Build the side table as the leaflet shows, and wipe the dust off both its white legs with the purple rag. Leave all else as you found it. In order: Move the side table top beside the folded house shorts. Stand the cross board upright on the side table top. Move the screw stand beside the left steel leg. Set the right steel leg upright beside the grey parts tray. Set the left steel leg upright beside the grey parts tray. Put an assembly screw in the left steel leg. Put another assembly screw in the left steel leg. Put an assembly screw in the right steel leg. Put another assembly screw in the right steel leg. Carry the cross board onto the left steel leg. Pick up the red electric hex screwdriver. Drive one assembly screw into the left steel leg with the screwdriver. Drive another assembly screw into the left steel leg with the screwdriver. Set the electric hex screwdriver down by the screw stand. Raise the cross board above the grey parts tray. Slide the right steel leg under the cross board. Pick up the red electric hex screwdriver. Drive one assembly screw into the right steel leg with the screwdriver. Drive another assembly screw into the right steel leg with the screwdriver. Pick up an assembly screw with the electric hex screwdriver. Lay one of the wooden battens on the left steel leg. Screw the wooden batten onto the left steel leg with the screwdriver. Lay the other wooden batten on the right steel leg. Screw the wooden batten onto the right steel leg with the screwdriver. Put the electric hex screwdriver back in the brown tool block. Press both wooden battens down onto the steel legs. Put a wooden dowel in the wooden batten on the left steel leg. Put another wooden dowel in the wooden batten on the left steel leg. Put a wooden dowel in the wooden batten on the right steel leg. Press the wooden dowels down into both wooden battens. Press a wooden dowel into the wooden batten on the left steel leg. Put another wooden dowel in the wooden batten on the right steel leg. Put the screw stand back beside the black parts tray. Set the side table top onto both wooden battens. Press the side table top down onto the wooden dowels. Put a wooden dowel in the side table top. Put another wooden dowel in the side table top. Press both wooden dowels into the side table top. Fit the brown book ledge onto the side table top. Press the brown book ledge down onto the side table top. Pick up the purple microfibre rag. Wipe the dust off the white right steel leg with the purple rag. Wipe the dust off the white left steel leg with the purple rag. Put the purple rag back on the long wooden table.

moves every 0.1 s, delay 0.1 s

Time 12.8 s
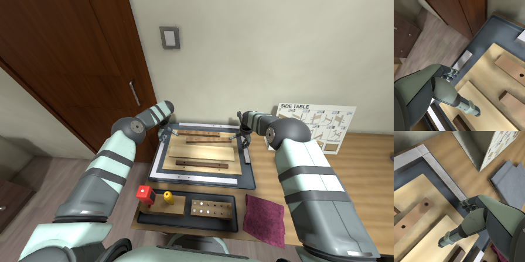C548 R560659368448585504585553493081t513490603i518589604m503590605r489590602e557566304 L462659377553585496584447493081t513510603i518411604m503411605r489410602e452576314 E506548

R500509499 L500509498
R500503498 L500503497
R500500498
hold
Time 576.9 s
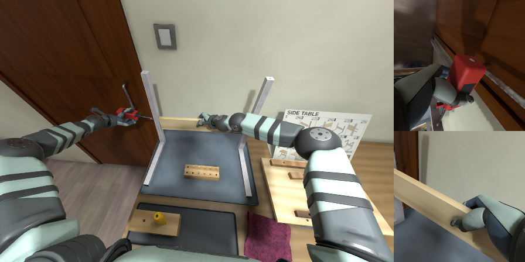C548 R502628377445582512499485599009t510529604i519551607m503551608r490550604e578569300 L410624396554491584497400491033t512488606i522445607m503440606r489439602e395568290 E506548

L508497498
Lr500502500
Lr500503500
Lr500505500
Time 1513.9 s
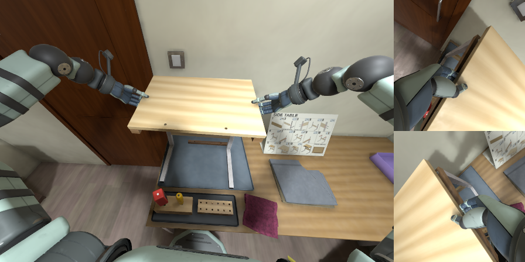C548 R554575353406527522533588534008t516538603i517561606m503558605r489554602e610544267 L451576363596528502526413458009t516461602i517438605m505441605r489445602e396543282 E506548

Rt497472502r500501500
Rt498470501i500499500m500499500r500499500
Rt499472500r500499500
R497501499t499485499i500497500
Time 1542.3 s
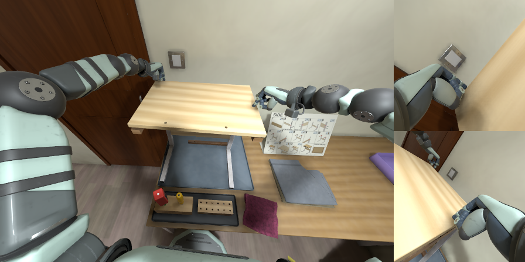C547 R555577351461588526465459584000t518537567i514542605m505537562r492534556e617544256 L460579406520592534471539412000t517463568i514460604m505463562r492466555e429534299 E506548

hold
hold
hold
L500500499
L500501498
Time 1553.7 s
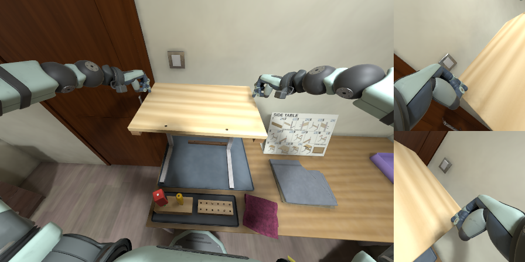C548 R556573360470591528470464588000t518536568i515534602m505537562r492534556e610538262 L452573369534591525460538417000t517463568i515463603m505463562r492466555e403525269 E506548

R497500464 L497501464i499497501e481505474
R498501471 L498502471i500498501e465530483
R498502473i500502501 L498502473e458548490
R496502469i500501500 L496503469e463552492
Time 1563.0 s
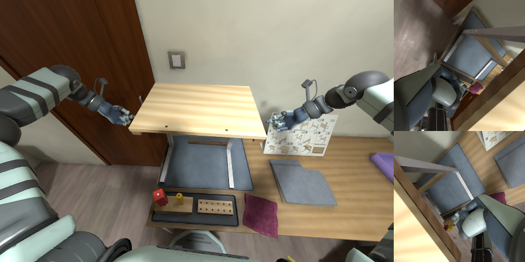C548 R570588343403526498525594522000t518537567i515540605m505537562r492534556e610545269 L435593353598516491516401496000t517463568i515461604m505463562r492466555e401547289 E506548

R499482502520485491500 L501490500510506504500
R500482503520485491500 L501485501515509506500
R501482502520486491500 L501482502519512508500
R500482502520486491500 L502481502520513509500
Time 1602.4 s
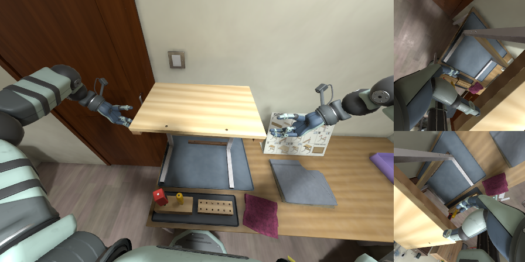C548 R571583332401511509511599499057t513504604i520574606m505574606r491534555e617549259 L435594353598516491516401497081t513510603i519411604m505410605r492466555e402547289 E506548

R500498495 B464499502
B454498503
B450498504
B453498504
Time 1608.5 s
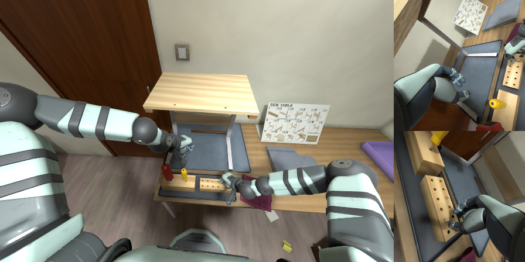C548 R539685317500600500456500590018t513524605i520555606m505554605r491534555e602586287 L489624330500600500444499417018t512476605i520445605m505446605r492466556e418538296 E506548

R498511498
R499509499501500499500
R500508499
R500507499500500500500
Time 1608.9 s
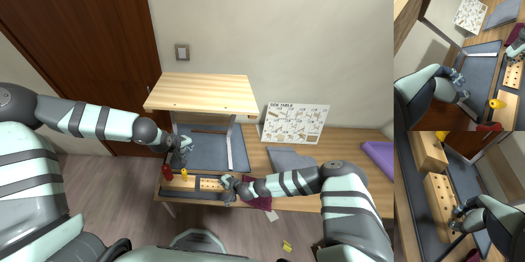C548 R539689317501600500456500590018t513524605i520555606m505554605r491534555e600589288 L489624330500600500444499417018t512476605i520445605m505446605r492466556e418538296 E506548

R500504499
R500501499
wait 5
Rt500505500i500495500m500498501
Rt500506500i500494500m500496501
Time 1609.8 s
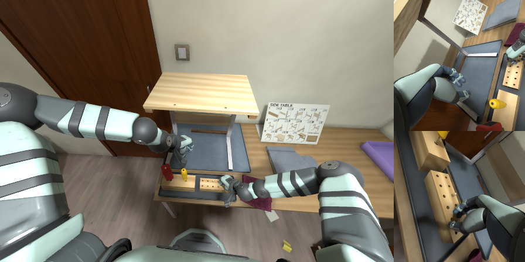C548 R538691316500600500456500590018t513524605i520555606m505554605r491534555e599590288 L489624330500600500444499417018t512476605i520445605m505446605r492466556e418538296 E506548

Rt500506499i500493499m500495500
Rt500504500m500494500
Rt500504499m500498499
Rt500507498i499496499m500497498r500500498
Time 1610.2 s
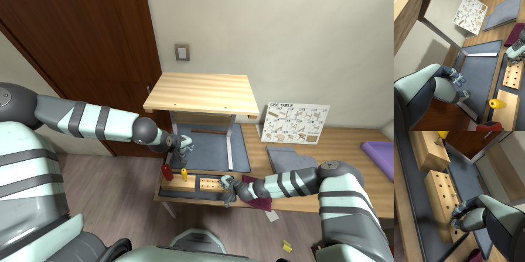C548 R538691317500600500456500590005t513531604i520547605m505549605r491534555e599590288 L489624330500600500444499417018t512476605i520445605m505446605r492466556e418538296 E506548

Rt500501499i500501500m500499499r501500500
Rt500504499i500499500m500497500
Rt501507498i499497499m500495499r500500498
hold
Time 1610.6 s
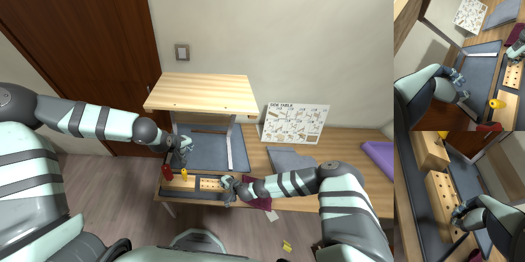C548 R539691317500600500456500590002t513533604i520547605m505548605r492534555e599590288 L489624330500600500444499417018t512476605i520445605m505446605r492466556e418538296 E506548

Rt500505498m500497498
Rr500500498
Ri500497499m500497499r500500498
Rr500500498
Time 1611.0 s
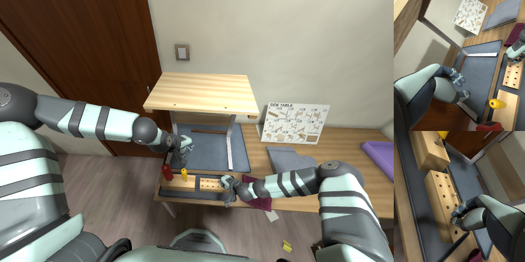C548 R539691317500600500456500590000t513534604i519546605m505547605r492534552e599590288 L489624330500600500444499417018t512476605i520445605m505446605r492466556e418538296 E506548

Rr500500498
Rr500500498
Rr500501498
hold
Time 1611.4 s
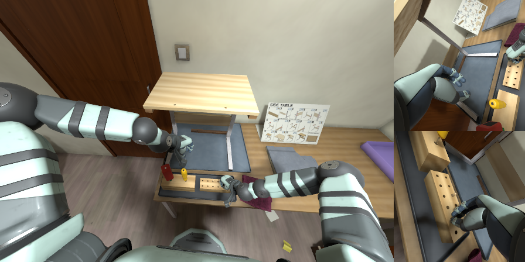C548 R539691317500600500456500590000t513534604i520545605m505547605r492534549e599590288 L489624330500600500444499417018t512476605i520445605m505446605r492466556e418538296 E506548

hold
R500499499
R500498499r500501499
R500496499
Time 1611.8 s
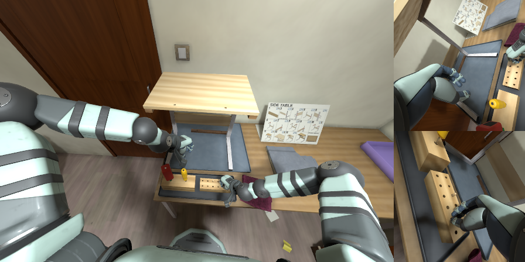C548 R539690317500600500456500590000t513534604i520545605m505547605r492535548e599590288 L489624330500600500444499417018t512476605i520445605m505446605r492466556e418538296 E506548

R500495499
R500493499
R500492499
R499490499
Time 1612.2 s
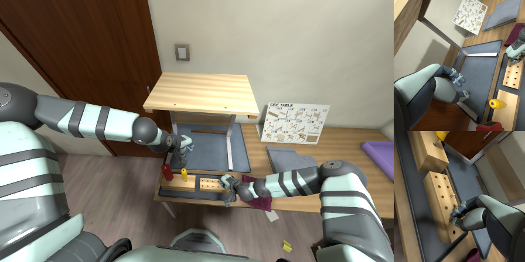C548 R539688316500600500456500590000t513534604i520545605m505547605r492536547e600588288 L489624330500600500444499417018t512476605i520445605m505446605r492466556e418538296 E506548

R499487499
R500486499
R500486499
R500490499m500496498
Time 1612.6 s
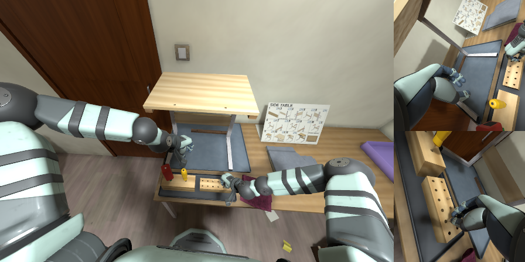C548 R539683316500600500456500590000t513534604i520545605m505547605r492536547e602584287 L490624330500600500444499417018t512476605i520445605m505446605r492466556e418538296 E506548

R500494500e503498498
R500497499
hold
hold
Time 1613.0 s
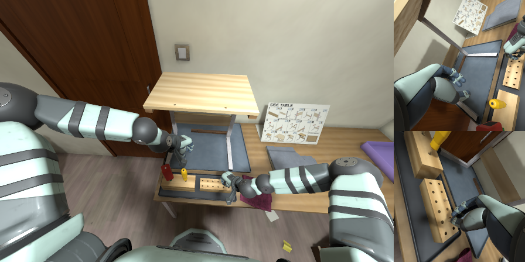C548 R539681317500600500456500590000t513534604i520545605m506547605r492536547e602583287 L489624330500600500444499417018t512476605i520445605m505446605r492466556e418538296 E506548

hold
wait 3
R498495500
R496488501501499500500
R492474504502498501500
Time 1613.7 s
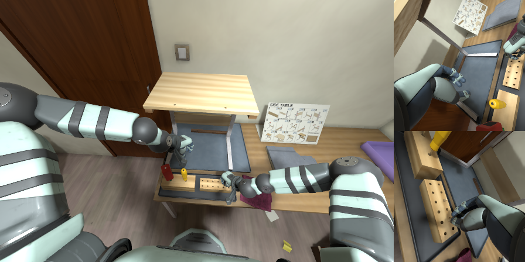C548 R538679317500600500456500590000t513534604i520545605m506547605r492536547e602583287 L489624330500600500444499417018t512476605i520445605m505446605r492466556e418538296 E506548

R488460507502498501500
R485451508502497502500
R484447509502497502500
R484445509502497502500e494463499
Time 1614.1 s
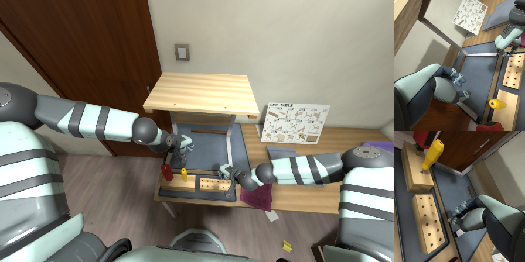C548 R532659321497600504452495587000t513534604i520545605m506547605r492536547e601568287 L489624330500600500444499417018t512476605i520445605m505446605r492466556e418538296 E506548

R484445508502497501500e493463497 L500500499
R486445508502497501500 L503503498
R489444507502498501500 L507509498
R494444505 L516522497
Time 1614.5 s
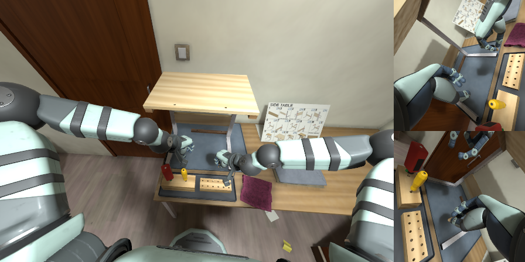C548 R526634325495600507448492585000t513534604i520545605m506546605r492536547e599551284 L491626330500600499444499417018t512476605i520445605m505446605r492466556e421538298 E506548

R499444503501501500500 L525534496
R503443503500502500500 L531542495
R505443502500502500500e502473476 L534545495e543533526
R504442501500502500500e502477477 L535546495e543538522
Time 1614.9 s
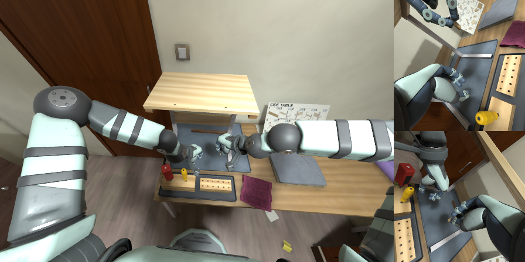C548 R527610326496600508450491586000t513534604i520545605m506546605r492536547e599536274 L504643328499600499444499417018t512476605i520445605m505446605r492466556e437549308 E506548

R503442501500502499500e500478477 L534547494
R503443501500502499500 L533547494
R503443501500502499500 L531546495
R503443502500502499500 L527544496
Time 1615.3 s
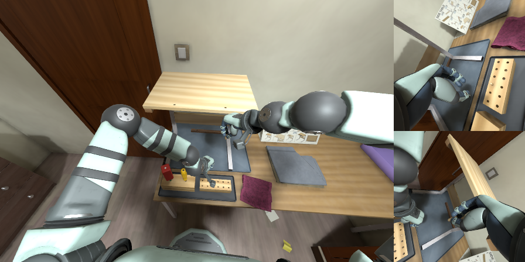C548 R528588327496600508453491588000t513534604i520545605m506546605r492536547e598528266 L517662326499600499444499417018t512476605i520445605m505446605r492466556e451561313 E506548

R503444503500502500500 L521542496
R502451508500502500500t499504499m499495498 L512536498
R500461516501502499500 L503530499
R497479531502501499500 L499520499
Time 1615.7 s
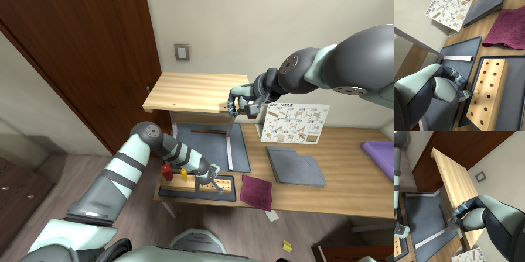C548 R530564332497600508456491589000t513533604i520545605m505545605r492536547e592520260 L525681325499600499444499417018t512476605i520445605m505446605r492466556e464579313 E506548

R496496543503500499500t500507498m500498499e483503526 L498511500
R497508545504500500500
R498514538504500500500
R499517521 L500499499501500500500
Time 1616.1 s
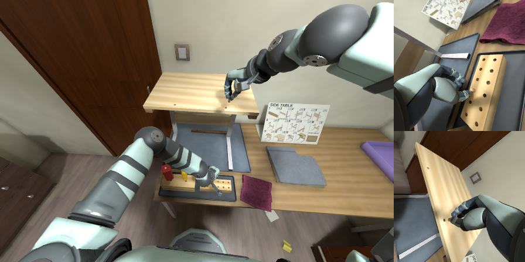C548 R529565348498599512456488589000t513534604i520545605m505546605r492536547e588521267 L525684325500600499444499417018t512476605i520445605m505446605r492466556e465582313 E506548

R499517507t500505498
R499512500t500503499i500499500m500498499r500500501
R499507498t500502500m500499500r500499502
hold
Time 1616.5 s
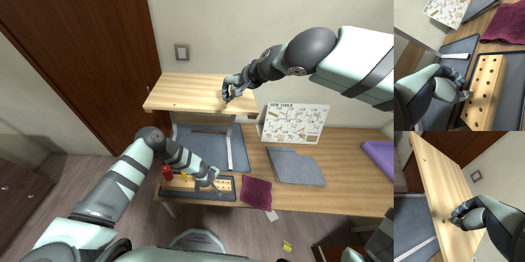C548 R529571353498599514456487589000t513534604i520546605m505546605r492535548e587524272 L525684325500600500444500417018t512476605i520445605m505446605r492466556e465582313 E506548

Rt500503499m500498499r500499502
R499500500
Rm500498499r500500502
Rt499502500
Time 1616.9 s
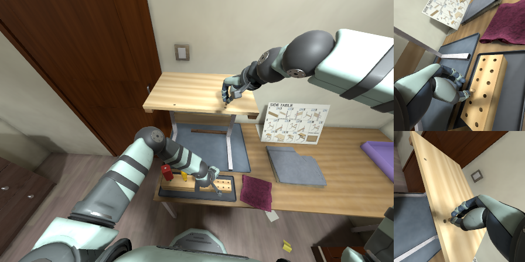C548 R529572353498599513456487589000t513534604i520546605m505546605r492535550e587524272 L525684325500600500444500417018t512476605i520445605m505446605r492466556e465582313 E506548

Rt499501500i499499500r500500502
Rm500499500
hold
Rr500500501
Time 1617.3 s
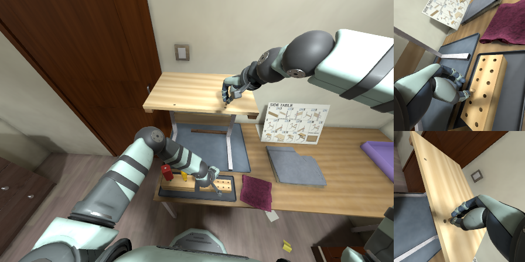C548 R529572353498599513456487589001t513533605i520546605m505547605r492535552e587524272 L525684325500600500444500417018t512476605i520445605m505446605r492466556e465582313 E506548

hold
hold
Ri500500499r500499501
hold
R498499498
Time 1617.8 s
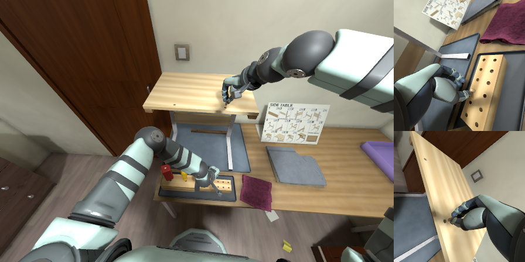C548 R529572353498599513456487589001t513533605i520546605m505547605r492534554e587524272 L525684325500600500444500417018t512476605i520445605m505446605r492466556e465582313 E506548

hold
Rt500501499
R499499499
Ri500500501
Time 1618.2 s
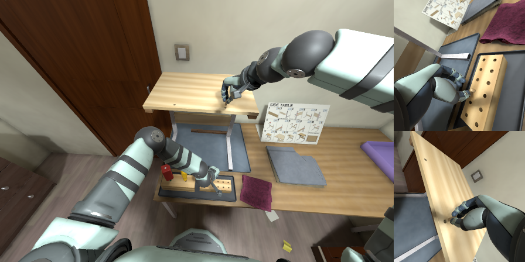C548 R529572353498599513456487589001t513533604i520546605m505547605r492534554e587524272 L525684325500600500444500417018t512476605i520445605m505446605r492466556e465582313 E506548

Rt500503499i500499500m500498499 L499502498
Rt500505499i500498500m500497499r500501499 L499508498
Rt500504499i500497499r500501498 L499512498
Rt500504499 L499511498
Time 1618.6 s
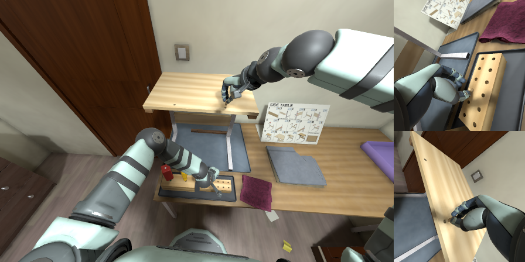C548 R529572353498599513456487589000t513533604i520546605m505546605r492534553e586524272 L525686325500600500444500417018t512476605i520445605m505446605r492466556e465583313 E506548

Rm500498499 L499509499e498511499
Rt500503499i499499499 L499509499e499510499
Rt500502500i499499500 L499507499
Rm500499500
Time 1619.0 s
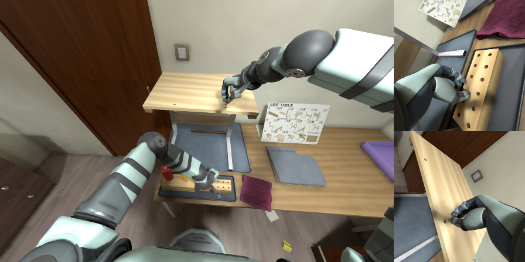C548 R529571353498599513456487589000t513533604i520546605m505546605r492535552e586524272 L525691325500600500444500417018t512476605i520445605m505446605r492466556e466587312 E506548

Rt500502500i500499500r500500501
Rt500502499
Rm500499499
Rt500501499
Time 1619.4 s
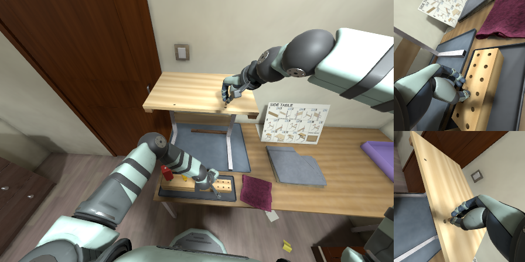C548 R529571353498599513456487589000t513533604i520546605m505546606r492535553e586524272 L525691325500600500444500417018t512476605i520445605m505446605r492466556e465587312 E506548

Rr500499501
hold
hold
L499500499t500496500i500503500m500503500
L499501499t500495500i500505500m500505500
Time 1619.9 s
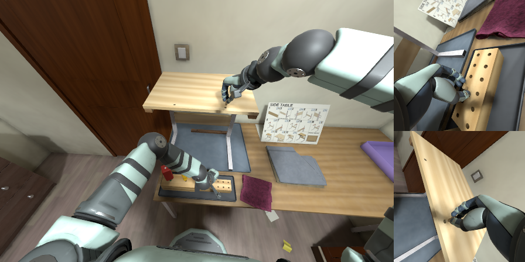C548 R529571353498599513456487589001t513532604i520546605m505546605r492534554e586524272 L525691325500600500444500417018t512476605i520445605m505446605r492466556e465587312 E506548

Lt500495500i500505500m500505500
Lt500495500i500505500m500505500
Lt500497499i500501499m500501499
Lt501493498i499503499m500503499r500500498
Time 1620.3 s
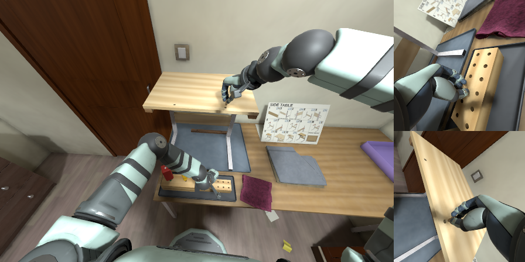C548 R529571353498599513456487589001t513532604i520546605m505546605r492534554e586524272 L525691325500600500444500417007t513471605i520451605m505451605r492466556e466588312 E506548

Lt500499500i500501500m500499500r499500500
Lt500497499i500502500m500502500
Lt500494498i499504499m500503499r500500498
Lt501491496i499504498m500505498
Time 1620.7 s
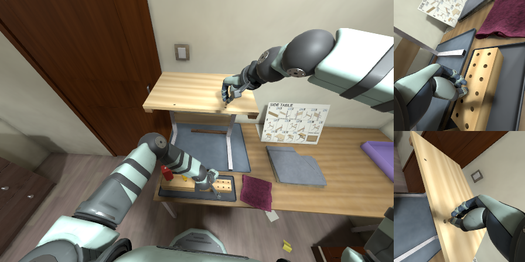C548 R529571353498599513456487589001t513532604i520546605m505546605r492534554e586524272 L525691325500600500444500417002t513467604i520452605m505452605r491466555e466588312 E506548

Lt501492497
Li499504499r500500498
Lr500500498
Lr500500498
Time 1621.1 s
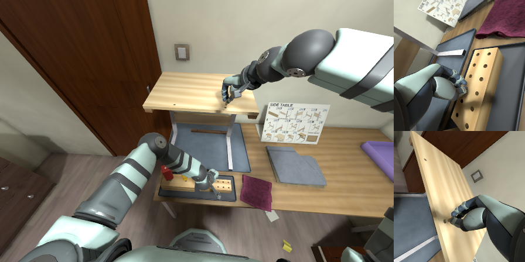C548 R529571353498599513456487589001t513532604i520546605m505546605r492534554e586524272 L525691325500600500444500417000t513466603i519453605m505454604r492466552e466588312 E506548

Lr500500498
L499499499
L499498499r500499498
L499496499
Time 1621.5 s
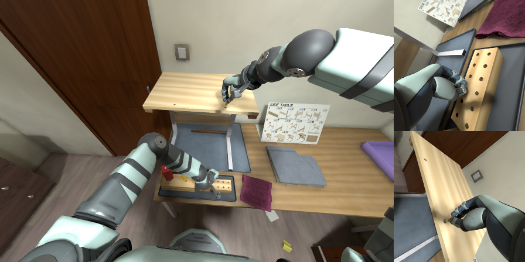C548 R529571353498599513456487589001t513532604i520546605m505546605r492534554e586524272 L524691325500600500444500417000t513466603i519453605m505454604r491466550e465588312 E506548

L499494499
L500493499i499505498r500499498
L500492500
L500489499
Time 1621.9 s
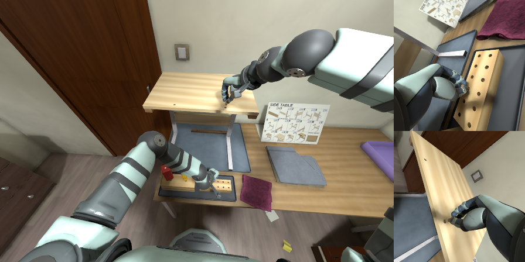C548 R529571353498599513456487589001t513532604i520546605m505546605r492534554e586524272 L525688325500600500444500417000t513466603i519453605m505454604r491464547e465586312 E506548

L499487499
L499486499
L499486499
L499489499
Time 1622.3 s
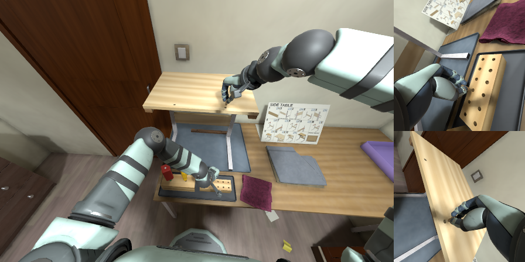C548 R529571353498599513456487589001t513532604i520546605m505546605r492534554e586524272 L524683325500600500444500417000t513466603i519453605m505454604r491464547e464581313 E506548

L499494499
L499497499
hold
hold
